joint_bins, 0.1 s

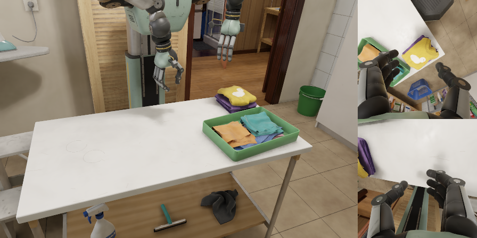R joints 118 38 -127 129 -50 6 -92, 415 -124 958, 1 21 -98, -3 -98 -21, 40, tips 0 -30 145, 23 28 147, 0 28 147, -23 28 147. L joints 123 36 -112 125 -73 21 123, 430 150 1050, 0 -1 -100, -59 81 0, 80, tips 0 49 145, 23 -48 147, 0 -48 147, -23 -48 147. Torso joints 754. Base. Camera 1271 -609 1374, -73 45 -51, 51 86 3

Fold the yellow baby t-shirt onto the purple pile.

done
